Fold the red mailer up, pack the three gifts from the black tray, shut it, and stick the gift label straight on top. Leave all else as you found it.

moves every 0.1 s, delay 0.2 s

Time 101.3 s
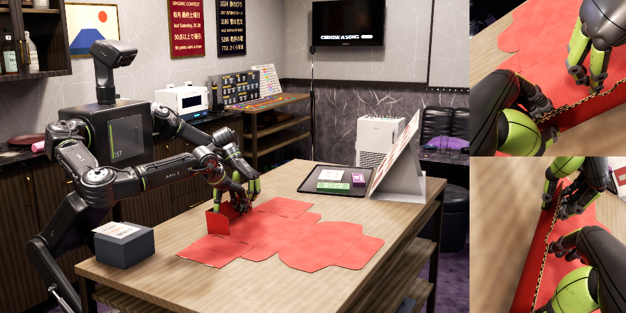C515 R486636603500600500567500574089t515495625i521598626m504601625r488603622l472601604e404599553 L498638632491599485416500554006t515462623i521440625m504441624r488442622l472441609e482620723

R501479478502513498500e489488489 L499495499t500501499i500499500m500499500r500498500l500497500
R502493475502516498500 L500492499t500509500i501492501m500492501r500489500l500491500e504495498
R502499474502517498500 L500487499t500526501i500475501m500478502r500480500l500480500e505492497
R502499475502517497500 L501482499t501542500i500465501m500472503r500472500l500470498
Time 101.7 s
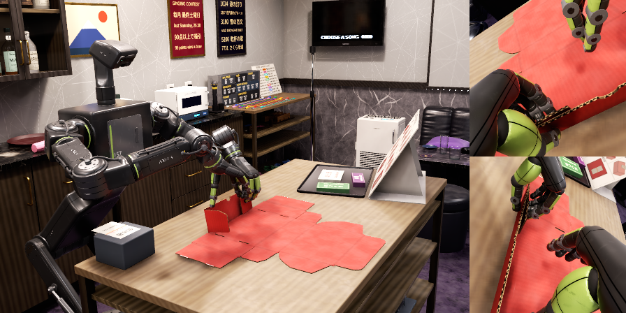C515 R486624596503600502578497563096t515492624i521602625m504602625r488603622l472601604e401592550 L498636631491599485416500554010t515465623i521439624m504441623r488440622l472438609e483620722

R502500475502517497500 L503477500t501546497i499463499m500467502r500468500l500470495
R503500475502518497500 L508475502500500499500t500522500i499481500l500480494
R503499476502518497500 L518480506499501497500t499506500i500493499m500486499r500486499
R502499476502517497500 L529489510498503494500m500494499l500497498
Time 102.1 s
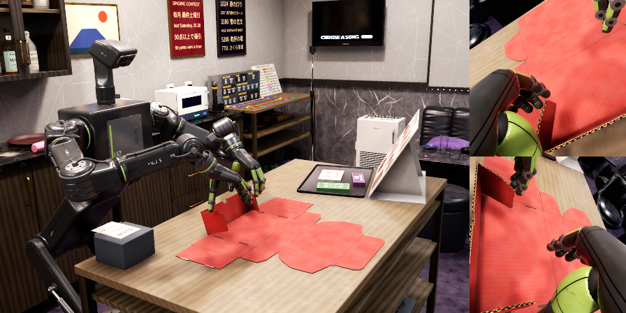C515 R487624583508600504593491537096t515491624i521602625m504602625r488603622l472601604e393592545 L500627631492599485416501554096t516513622i521396625m504403626r488402622l472401605e486615720

R502499476501517497500 L536496512497503493500t500497501
R502499476501517498500 L538499513497503493500
R503500475502517498500 L538500513497503492500
R503500475502517497500 L538500513497503492500i500501500
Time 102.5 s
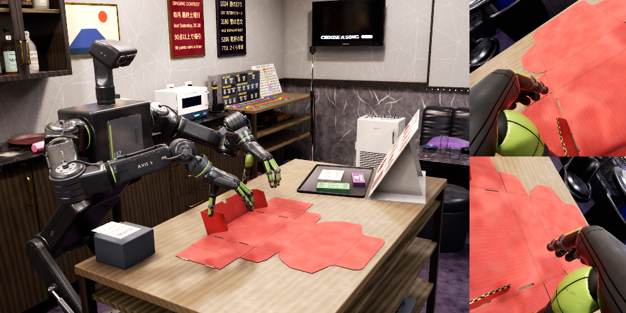C515 R488624573512599504598487514096t515491624i521602625m504602625r488603622l472601604e389592543 L513624634499598482418509557096t515509624i521397625m504398625r488398622l473402605e486613724

R502499475502517497500 L538500513497503492500
R502499476502517497500 L537499513497503492500
R502499477502517497500 L534500512497503493500
R502499478501516498500 L531500511498503493500
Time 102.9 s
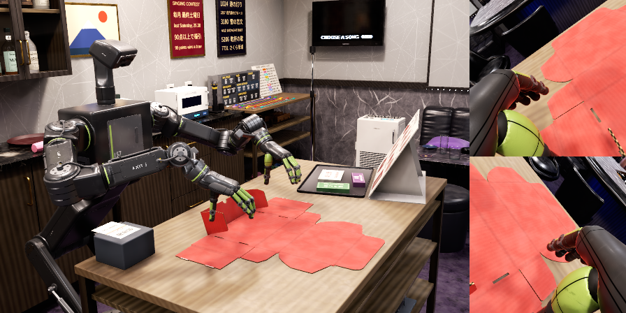C515 R490624562517598504598484488096t515491624i521602625m504602625r488603622l472601604e386593542 L531624639509597478423521560095t515509624i521398625m504398625r488397622l473402605e485612731

R501499482501513498500e501499500 L524499508498502494500
R501499487501509498500e501499500 L517499506498501496500
R500499493500505499500e501499500 L509499504
R499499498
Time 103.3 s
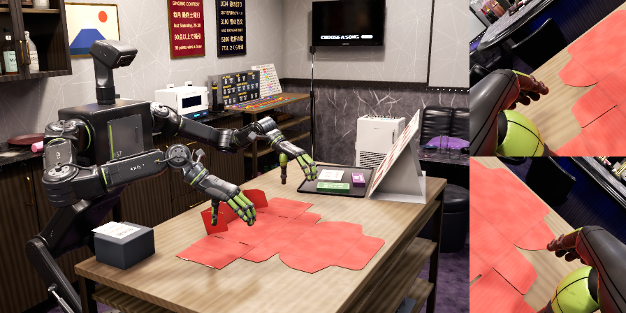C515 R491624553521598502592481467096t515491624i521602625m504602625r488603622l472601604e384594542 L544624642516595474427530562096t515509624i521398625m504398625r488397622l473402605e484611733

hold
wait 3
L498499500
R497499501 L497498500
L497498500
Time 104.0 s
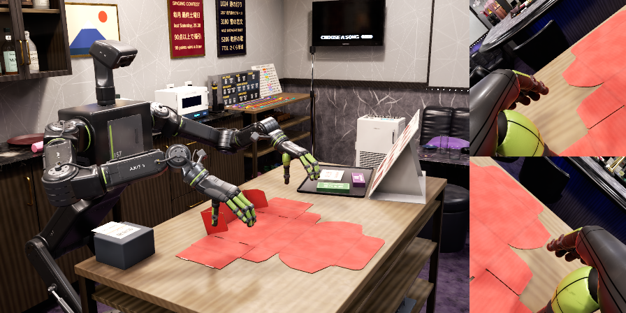C515 R491624552521598501591481464096t515491624i521602625m504602625r488603622l472601604e384593542 L546624643517595473428531562096t515509624i521398625m504398625r488397622l473402605e484611733

hold
hold
R499499500 Li500499500
Lt514492502i500494498m500497500
Lt544466497i502480491m500486498r499493498l499496498
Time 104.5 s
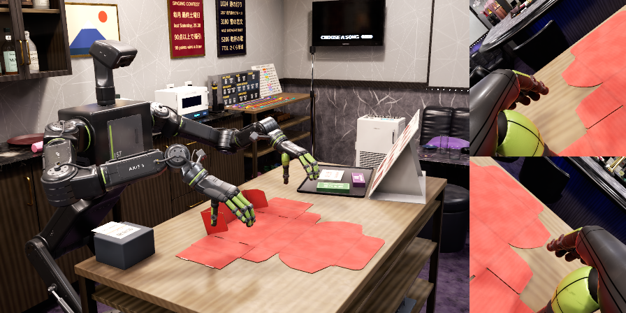C515 R490624552521598501591481464096t515491624i521602625m504602625r488603622l472601604e384593542 L545624643517595473428531562096t515509624i521398625m504398625r488397622l473402605e484611734

Lt559436480i503471484m500467491r498479493l496493496
Lt543416460i505468477m501457480r496469486l491482488
Lt504419453m501466480r496472484l489479482
Lt482446467m501485488r497479483l491483485
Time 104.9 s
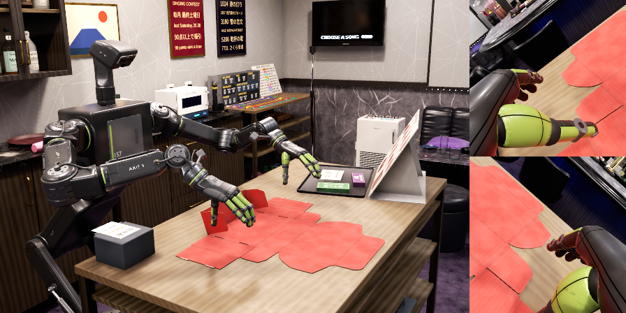C515 R490624552521598501591481464096t515491624i521602625m504602625r488603622l472601604e384593542 L545624643517595473428531562077t568466616i524374614m504374621r486384618l471398604e484611734

Lt482475485i501495494m500495496r499489490
Lt490496500i497505505m500505504l498497496
Lt495511509i491532520m499538520r500515511l500504503
Lt489526513i490565525m500588507r503567519l505537516
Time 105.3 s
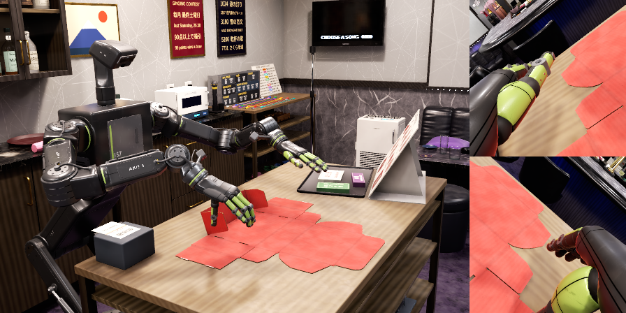C515 R490624552521598501591481464096t515491624i521602625m504602625r488603622l472601604e384593542 L545624643517595473428531562028t561399576i526362603m505350605r483357600l461380589e484611734

Lt479539508i494576515m501596472r506598488l513571500
Lt467546496i499557501m502566451r507581454l515573469
Lt475533495i502530496r504539449l507544457
Lt484519494i501510498
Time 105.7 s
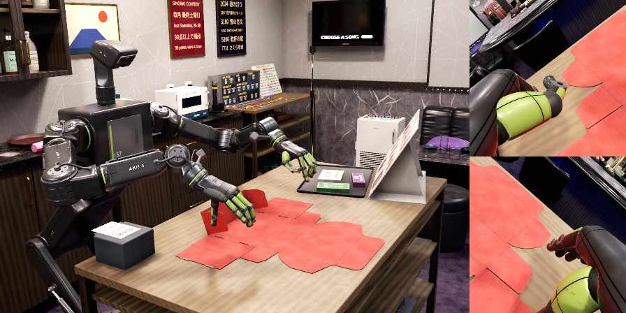C515 R490624552521598501591481464096t515491624i521602625m504602625r488603622l472601604e384593542 L545624643517595473428531562000t543429588i516432629m505446602r488441608l473436602e484611734

Lt494507499i501505499m500501495r500500493l504500491
Lt498501497i500502500m500500498r500500498l502500495
Rt514508502i500505498m500503500 Lt499501499i500502499l501499496
Rt545534497i502520491m500516498r499507498l499502499 Lt499501498
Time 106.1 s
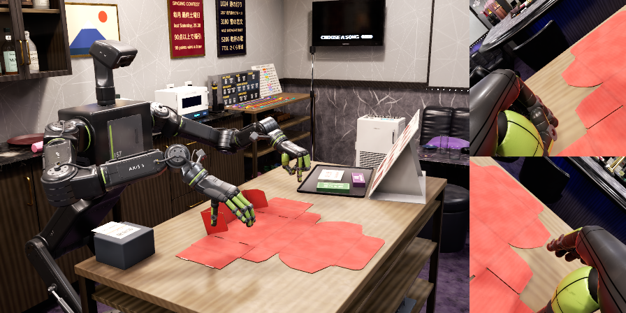C515 R490624552521598501591481464096t515491624i521602625m504602625r488603622l472601604e384593542 L545624643517595473428531562000t522455582i517451625m506457575r490460567l478462563e484611734

Rt559564481i504536478m500528493r498516495l496506496
Rt543585460i505533477m500538484r496532485l492512491
Rt504581453m500534480r496534478l490519484 Li500498501
Rt482553468i502508492m500519488l491517484 Li500498501
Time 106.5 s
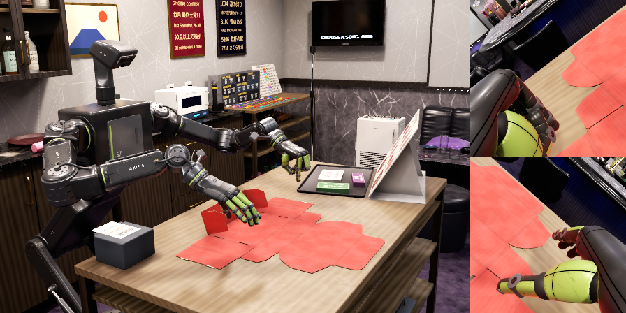C515 R490624552521598501591481464068t577548608i525632609m504630619r486620616l469605602e384593542 L545624643517595473428531562000t522457581i518455624m506457574r490460566l477461559e484611734

Rt482524486i501505495m500509493
Rt494504499i497495504m500496503r499502498
Rt495489508i491467521m499462519r500485511l500496503
Rt488474513i490433526m500413507r503433520l504464516
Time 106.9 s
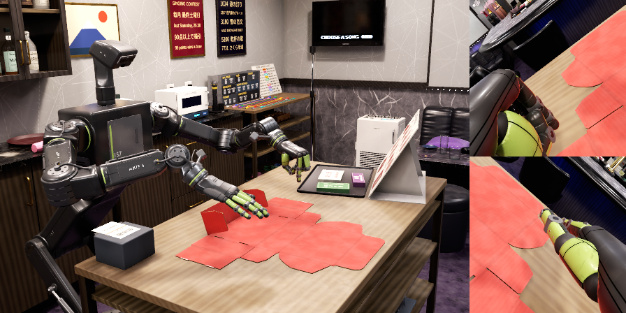C515 R490624552521598501591481464030t561600577i526639603m504650605r483644599l461620589e384593542 L545624643517595473428531562000t521456580i518453624m506457574r490460566l477461559e484611734

Rt476461508i494423516m502404471r507402489l513429501
Rt466455495i499441502m503434451r507417456l516426470
Rt474467492i502470496l509455458
Ri501491498l505488468
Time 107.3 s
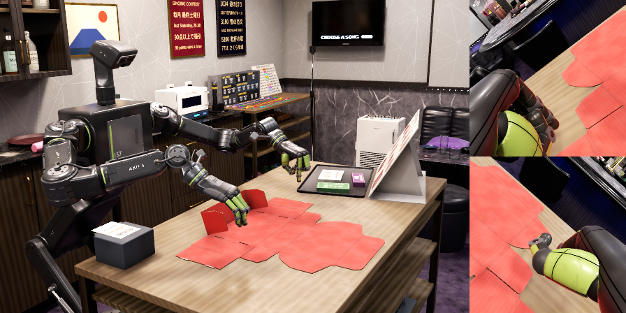C515 R490624552521598501591481464000t543571589i516567629m505554602r487559608l473566602e384593542 L545624643517595473428531562000t521456580i518453624m506457574r490460566l477461559e484611734

Rt493495497i500498499m500499496r500499493l503500487
R500499500t498499499m500500498r500501496 L499499500
R503505496t499499499i500499500r500501497 L504505496
R508512491i500501501 L510512491500501500500
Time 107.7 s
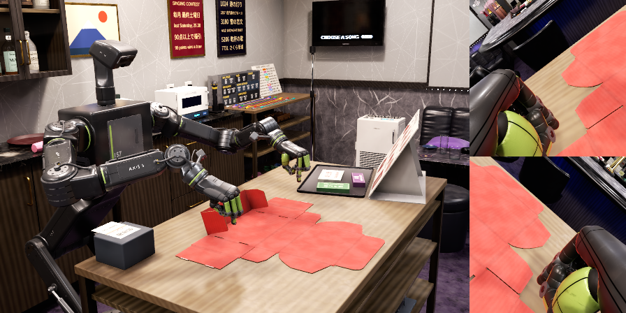C515 R490624552521598501591481464000t522545581i517548625m506543575r490539569l477539561e384593542 L545624643517595473428531562000t521456580i518453624m506457574r490460566l477461559e484611734

R513520485500501500500t499500500 L517519485
R517525481 L522523481500501499500
R516529483500501500500 L520527481500501499500
R512528487i500501500 L516528485500501499500
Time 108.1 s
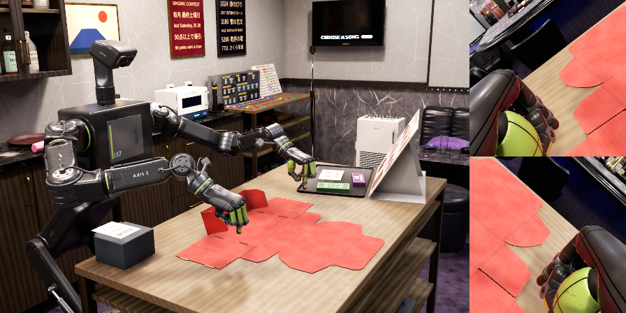C515 R495631547521598501591481464000t522544580i517547624m506544574r490540566l478538560e386596543 L551630638517595473428531563000t521456580i518453624m506457574r490460566l477461559e485613729

R506525493 L509526492
R501522497 L503524497e498505494
R499517500 L499518500500500500500
R499511501i499502501 L499512501
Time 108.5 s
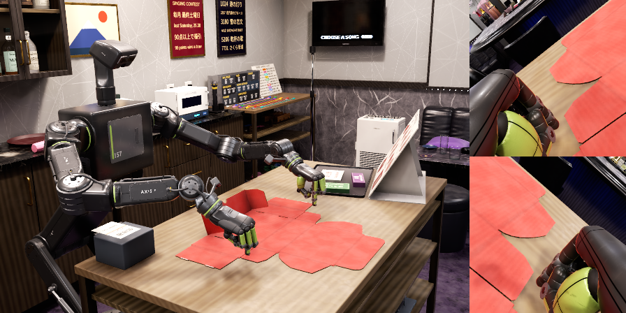C515 R499643542521598501591481463000t521544580i518546624m506544574r490540566l478538560e391601546 L557643632517595473429531564000t521456580i518453624m506457574r490460566l477461559e485616719

R499509501 L499509500
R499508500500501500500 L499508500
R499508500 L499507500i499499500
R499508500i500503501 L499507500
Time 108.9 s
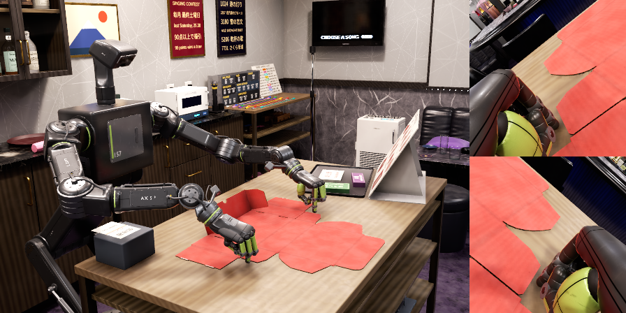C515 R499647542522598501591480463000t521544581i518546624m506544574r490540566l478538560e390603547 L557647632517595472429531564000t521456580i518453624m506457574r490460566l477461559e484617719

hold
Li499498501
R499508501i499504501 L499507500i500499501
R501507505 L496506497i499497501
R503506509 L494506492
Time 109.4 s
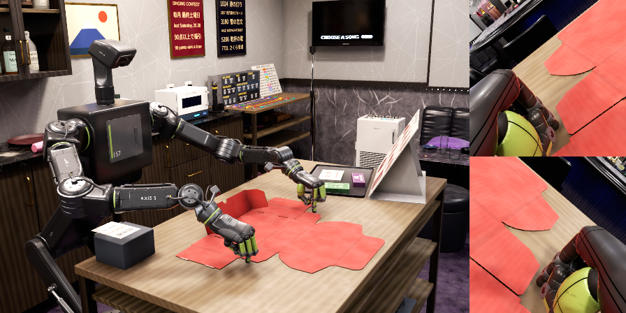C515 R499647541522598501590480462000t521544581i518546624m506544574r490540566l478538560e391604547 L557647632517594472430532563000t521456580i517453624m506457574r490460566l477461559e484618719

R505505511i499506502 L493506489
R504504509502500500500i499506502 L494505491499500502500
R504504509506499498500 L494505493496501505500
R503504508511499497500e499502500 L495505493492501508500
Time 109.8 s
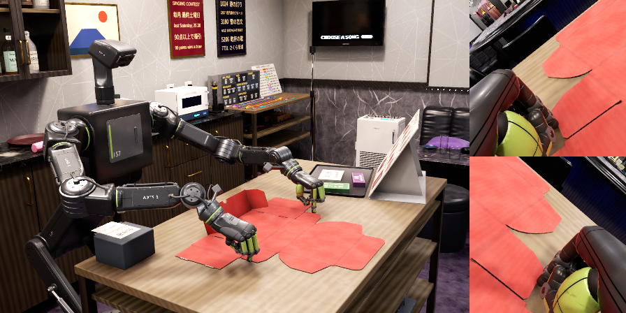C515 R500647543521598500590480462000t521544581i518546624m506544574r490540566l478538560e392604548 L556647630518594472429532563000t521456580i517452625m506457574r490460566l477461559e484618718

R503504508514498496500i499507502e497504500 L495506493489501510500
R503504509516498495500i499508502e496506500 L495506493488501512500
R503503509516499495500i498508503 L494504493489502511500
R503501509513499495500i498510503 L494503492490502510500
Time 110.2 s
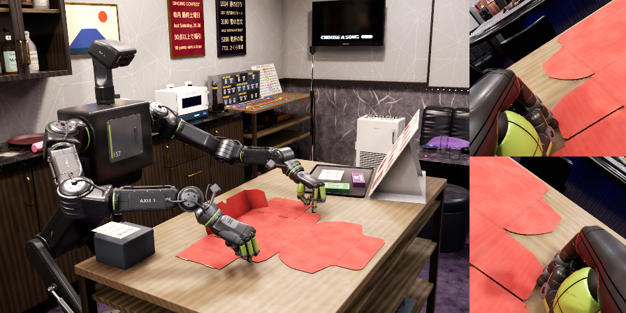C515 R501647543526596512589481459000t521544581i518546623m506544574r490540566l478538560e390604547 L556647630510592463426531559000t521456580i517452625m506457574r490460566l477461559e484619718

R503497510509499497500i499504502 L494499492492502507500
R504493511507498498500i499504501 L493494491495502505500
R504487512 L492488490497501503500
R504482514 L490482488
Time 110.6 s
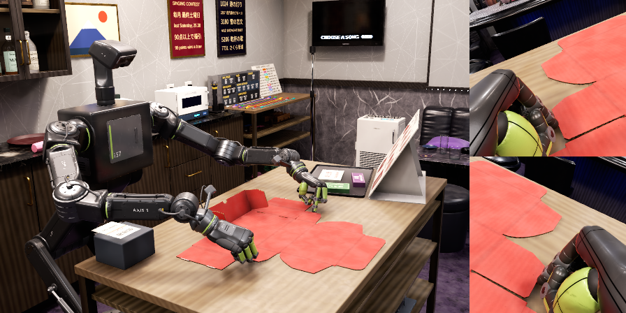C515 R500647542532591527588483456000t521544581i517549625m506544574r490540566l478538560e388606547 L557647631498588452422529556000t521456580i517452625m506457574r490460566l477461559e484619718

R505480517 L488482486
R507482517501499499500 L489483486i500501500
R507487515i499505501 L491488487
R502490506 L496489494
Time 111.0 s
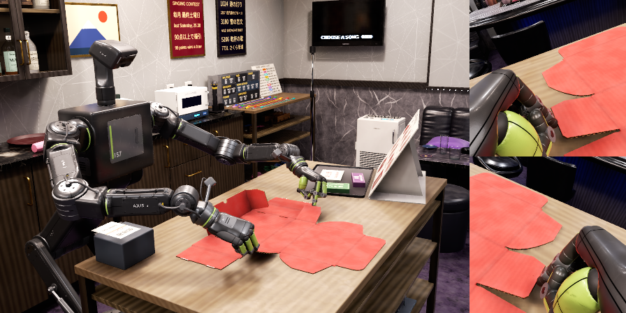C515 R501640544533589530588482456000t521544581i517547624m506544574r490540566l478538560e388604546 L556641629496586450422529555000t521456580i517450625m506457574r490460566l477461559e484618719

R496497496i499505501 L501497504
R490506486i499506501 L506506514i500501500
R489514485 L507514516
R492518490i499504501 L506518512
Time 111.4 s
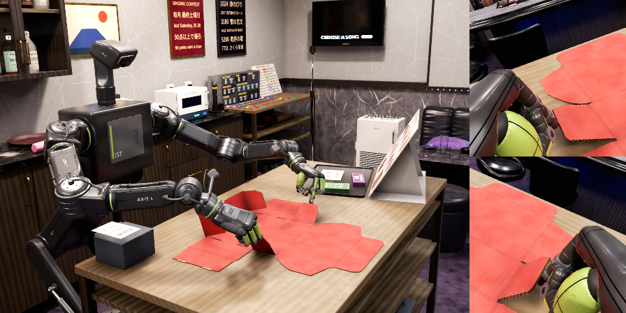C515 R503637547533589531588482457000t521544581i517548624m506544574r490540566l478538560e389603546 L554638626495586450422528556000t521456580i517452625m506457574r490460566l477461559e485617718

R496513495i500501500 L503513506
hold
hold
Ri500502501
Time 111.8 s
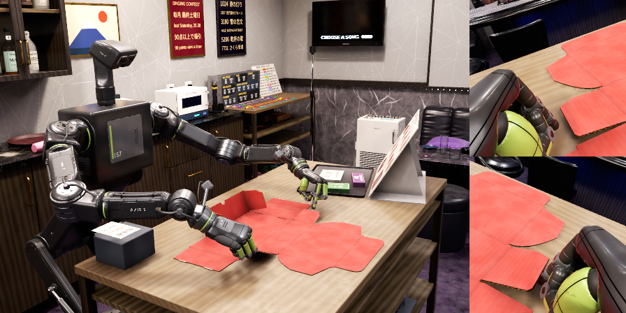C515 R500644542533589531588482457000t521544581i517548625m506544574r490540566l478538560e386606546 L557644631495586450422528556000t521456580i517454624m506457574r490460566l477461559e484619719

Ri500502501
hold
R500501500i500501500 L499501499
R501506498 L499507497
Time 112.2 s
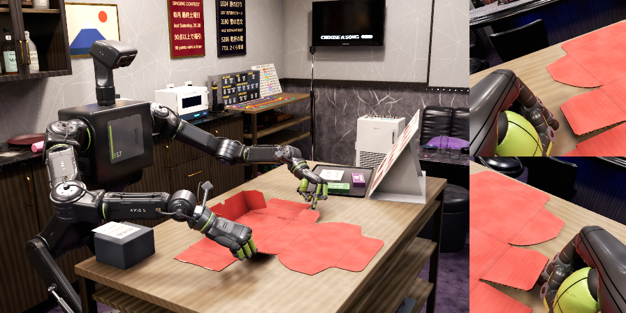C515 R500644542533589531588482457000t521544581i518548625m506544574r490540566l478538560e386606546 L557644631495586450422528556000t521456580i517454624m506457574r490460566l477461559e484619719

R502508498500499500500 L498509495
R503505501i500499500 L496505493
R504498505i500498500 L495498492500499500500
R504490509i500499500e506492500 L493492490i500498501
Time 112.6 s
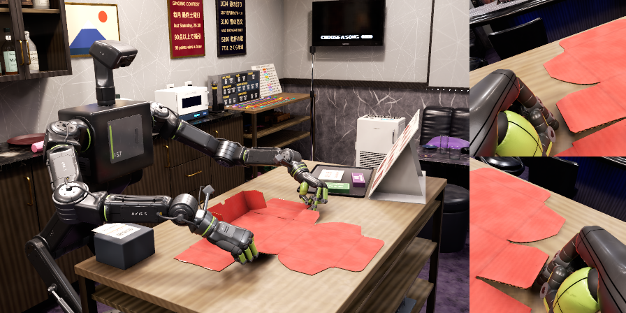C515 R501646541533589531589482457000t521544581i518548624m506544574r490540566l478538560e388607547 L557647630495586450422528556000t521456580i517454624m506457574r490460566l477461559e484620717

R506483512e507491500 L492486488
R507481514i499501500e509493502 L490483485
R508484516 L488485482
R509485517 L488484481
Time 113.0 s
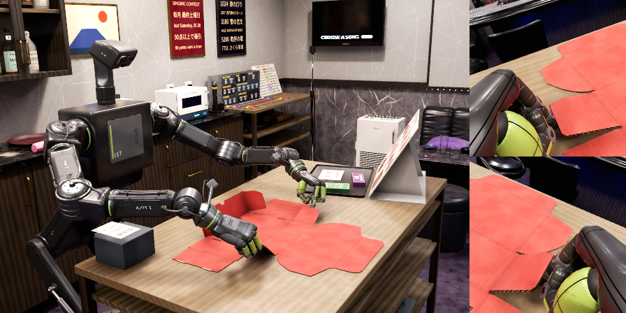C515 R503642545533589531589482457000t521544581i518547624m506544574r490540566l478538560e390605547 L554644625495586450422528555000t521456580i517452625m506457574r490460566l477461559e484619716

R509488516499499500500 L488486482501501500500
R507490514498496501500 L490488484502503500500
R505493511496492503500i499503501 L492491487503506499500i499500500
R505494508494488503500 L495494491506510499500
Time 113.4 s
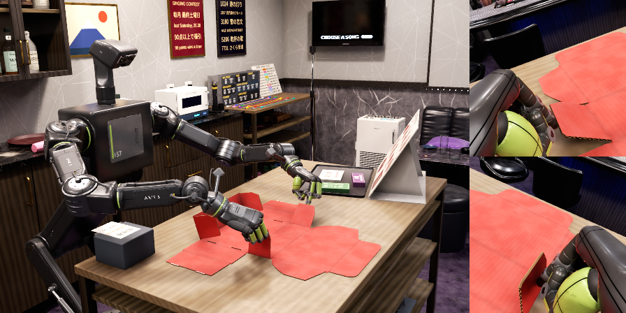C515 R508637551532589531589482459000t521544581i518546624m506544574r490540566l478538560e394602548 L549638618495587450422528556000t521456580i517452625m506457574r490460566l477461559e485618713

R504494507492486503500i499504501 L496495493509513499500
R504494507492485504500 L497494494509515499500
R504495508490486504500i499504501 L496494493510516499500
R504496510487488502500 L496495493510516498500
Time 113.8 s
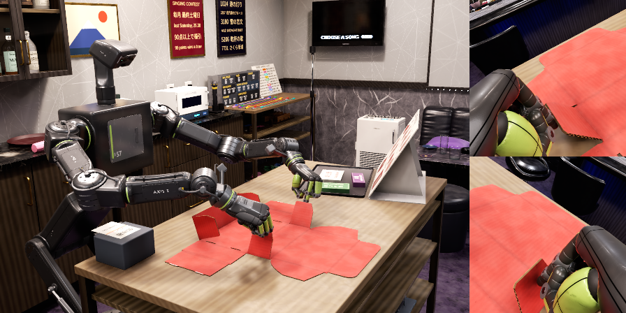C515 R510634555520594526597485480000t521544581i517546624m506544574r490540566l478538560e401599552 L547635614488592463435521573000t521456580i517452625m506457574r490460566l477461559e488611705

R504497511486490500500 L494495492510515495500
R504497511485491500500i499505502 L492497490509512490500
R506499514486491500500 L491498489508509487500
R508503517491489499500 L491498489507509486500
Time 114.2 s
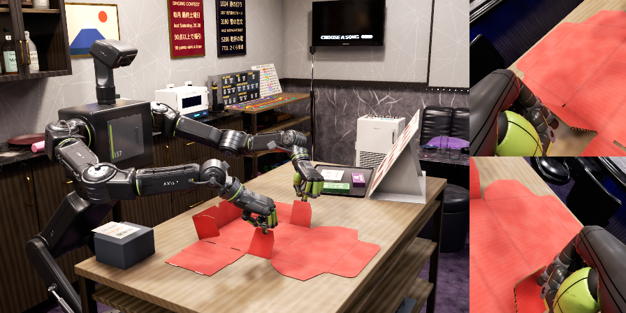C515 R512634558514599509599486499000t521544581i517548624m506544574r490540566l478538560e406595554 L545634611490597479454514588000t521456580i517452625m506457574r490460566l477461559e489605697

R509508518496489499500 L490500487505510488500
R509512517498490500500i500502500 L488506482503512493500
R507514514499493500500 L488511481501512498500
R505514510500496500500i500497499 L490514484500509500500
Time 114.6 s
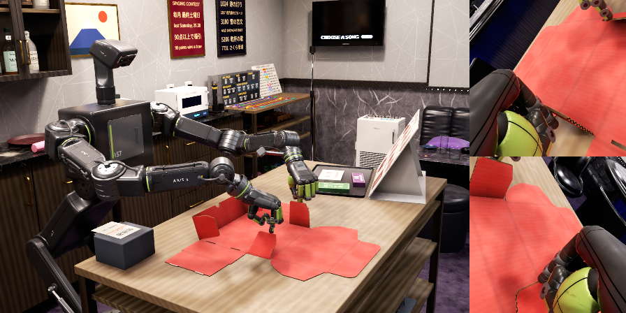C515 R517637565514599502598486516000t521544581i517552626m506544574r490540566l478538560e412596559 L541636605504599487471514595000t521456580i517452625m506457574r490460566l477461559e489605693

R503512508501498500500i500499500 L491515488500505500500
R502510506 L492514492500502500500
R501508504i500497499e503503505 L495512495
R500506503i501496499e502500503 L496509497e499501496
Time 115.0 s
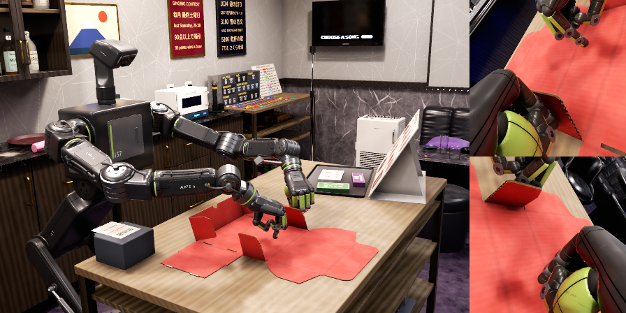C515 R519643569513599503597486520000t521544581i517551625m506544574r490540566l478538560e414599562 L538642600503599487479514597000t521456580i517453624m506457574r490460566l477461559e487606688

L497507498e500499498
R499498500 L499504499e499500497
R497491498500502500500i499500500 L499498501
R495478495500503500500i500501500 L500485504500498500500
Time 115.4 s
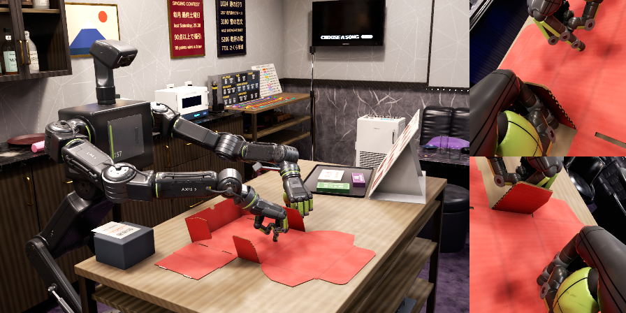C515 R520645570513599503597486520000t521544581i518548624m506544574r490540566l478538560e415599563 L537646598503599487479514597000t521456580i517452625m506457574r490460566l477461559e487607688

R492468491499505499500 L503472508500496500500
R490462486499507499500 L506464512500494500500
R485463481500508500500 L509460519500492500500
R479466476501509501500i499502501 L511461526500491500500
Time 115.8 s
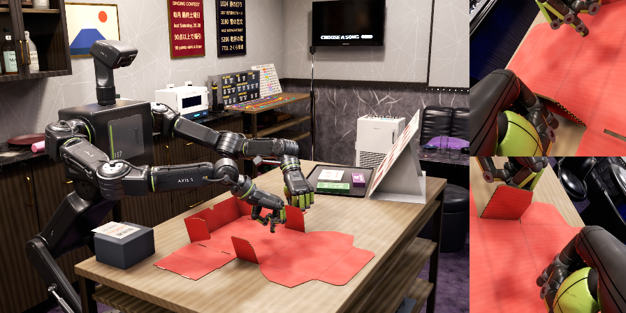C515 R518635566514599501598486514000t521544581i518546624m506544574r490540566l478538560e413596560 L538638600503599487476514596000t521456580i517452625m506457574r490460566l477461559e488605689

R472473472500510500500i499502501e476486477 L512467535500490500500
R466481470500509500500e468489475 L511476544500490500500
R461490469501509500500 L510486551499490500500
R460498469501510499500 L509495553498489499500
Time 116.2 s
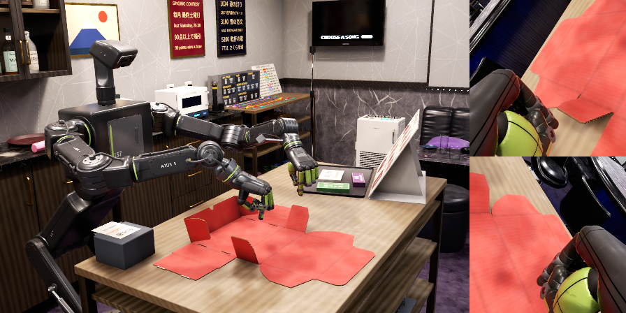C515 R507622556515599500599485501000t521544581i517547624m506544574r490540566l478538560e404589551 L544624613505599487462514592000t521456580i517452625m506457574r490460566l477461559e491600698

R460506470502511499500 L508504553496488499500
R461513471503512499500 L508512552494487499500e488511550
R462518471503513498500 L507518551493485499500
R465520474503512497500 L506521546492485498500
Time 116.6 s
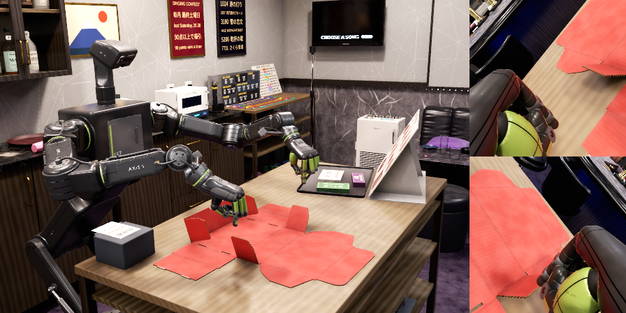C515 R490623543516599499597484484000t521544581i517547624m506544574r490540566l478538560e386589542 L549623635509598483447519583000t521456580i517452625m506457574r490460566l477461559e491603719

R469519478503511497500 L505521540492486498500
R476515483503509498500 L503517531494489499500
R484510488502506499500 L502510520496493499500
R493504495 L501504509
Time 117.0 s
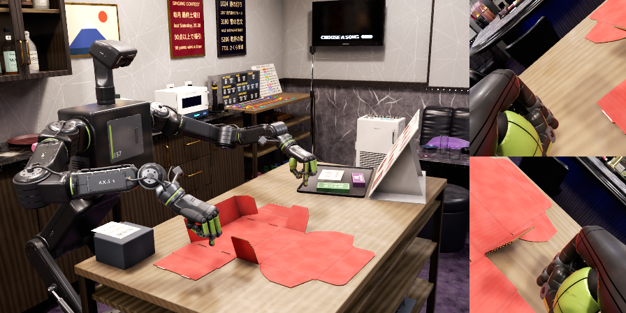C515 R475631533520598500592481467000t521544581i517547624m506544574r490540566l478538560e368593538 L552632654515596475431529567000t521456580i517452625m506457574r490460566l477461559e483608739

R498501499
hold
hold
R503499502502501499500 L497500490498500501500
